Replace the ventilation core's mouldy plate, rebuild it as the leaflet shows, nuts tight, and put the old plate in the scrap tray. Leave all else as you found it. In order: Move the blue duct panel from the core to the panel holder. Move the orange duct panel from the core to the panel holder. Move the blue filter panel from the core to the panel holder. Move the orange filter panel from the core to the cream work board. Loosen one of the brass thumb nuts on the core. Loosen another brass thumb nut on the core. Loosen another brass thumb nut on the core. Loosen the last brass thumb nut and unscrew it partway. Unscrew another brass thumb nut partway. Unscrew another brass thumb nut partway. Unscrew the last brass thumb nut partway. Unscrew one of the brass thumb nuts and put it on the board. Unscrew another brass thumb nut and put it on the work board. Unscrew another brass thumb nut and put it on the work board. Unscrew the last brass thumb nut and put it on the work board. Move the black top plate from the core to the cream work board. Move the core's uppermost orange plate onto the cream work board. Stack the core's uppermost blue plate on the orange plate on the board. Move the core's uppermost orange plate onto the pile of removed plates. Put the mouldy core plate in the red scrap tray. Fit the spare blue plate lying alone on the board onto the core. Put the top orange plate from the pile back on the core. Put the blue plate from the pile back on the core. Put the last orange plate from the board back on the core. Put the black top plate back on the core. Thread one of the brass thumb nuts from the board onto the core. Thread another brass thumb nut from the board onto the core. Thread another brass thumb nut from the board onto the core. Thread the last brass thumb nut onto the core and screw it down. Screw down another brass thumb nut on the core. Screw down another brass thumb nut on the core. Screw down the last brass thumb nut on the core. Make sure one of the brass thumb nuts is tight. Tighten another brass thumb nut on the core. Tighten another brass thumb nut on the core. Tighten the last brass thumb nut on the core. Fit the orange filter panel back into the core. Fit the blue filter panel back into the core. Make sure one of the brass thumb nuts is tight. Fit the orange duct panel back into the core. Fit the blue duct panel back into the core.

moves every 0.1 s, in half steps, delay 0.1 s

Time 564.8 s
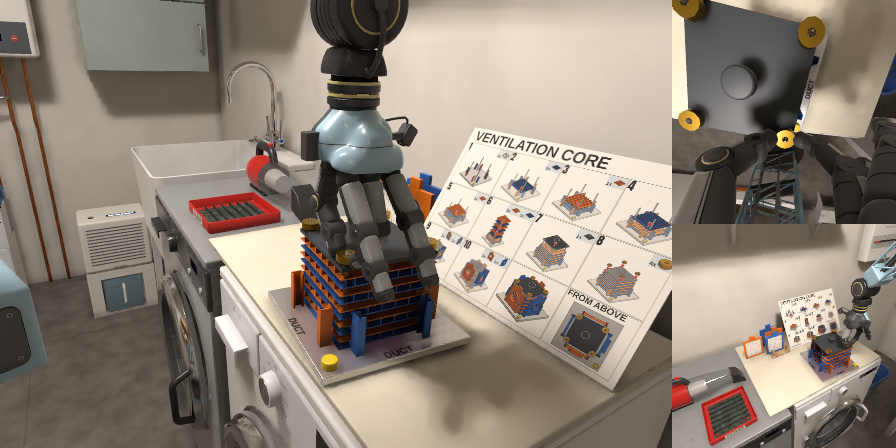C521 R510557376500600501554501416019t500479675i530614666m500522677r470609669e439402345

R504502498498526499500i500492505
R503502499498534499500i500492505
R503502499500536500500i500492505r500502498
R504502498500538500500
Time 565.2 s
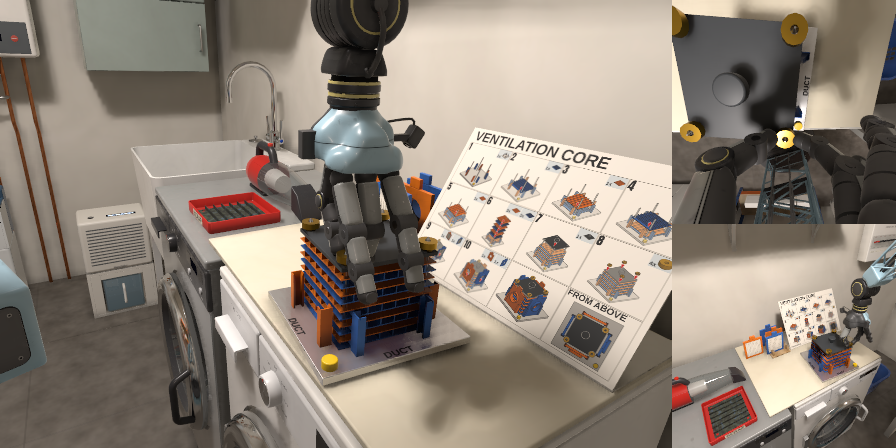C521 R510557376500600500539500408019t500480674i530604672m500522677r470606672e439402346

R504502498500538500500
R504502498498538499500
R503502499498538499500
R503502499500538500500
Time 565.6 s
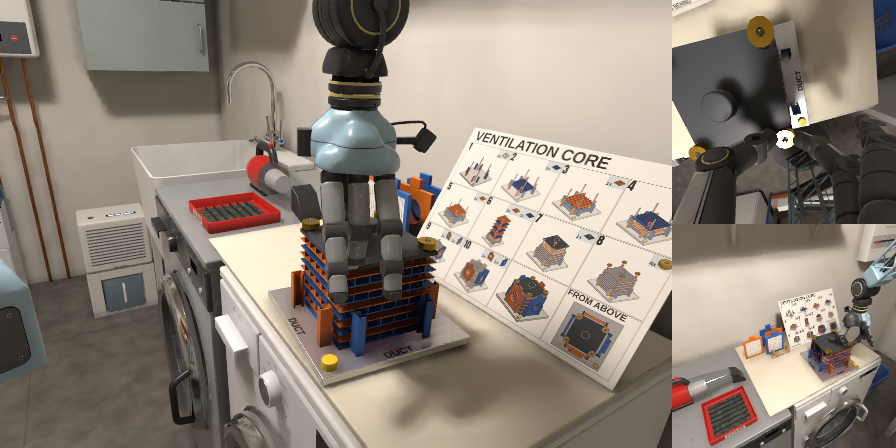C521 R510557376500600501513501401019t500479675i530599675m500522677r470602674e438402347

R502502497500536500500
R502502497500536500500
R503502499500538500500
R503502499500536500500
